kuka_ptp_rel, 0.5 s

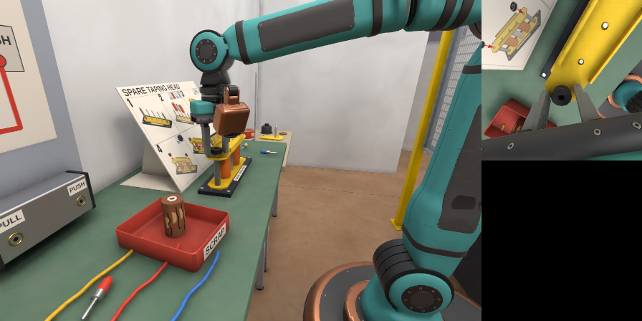R joints 1 -9 111 0 77 -133, 559 -10 116, 0 0 -100, -74 -67 0, 38. Camera 377 552 303, 19 -92 -35, -98 -21 0

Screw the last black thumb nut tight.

PTP_REL {A1 -0.04, A2 -0.02, A3 0.02, A4 0.03, A5 -0.01, A6 6.64}
GRIP(0.3)
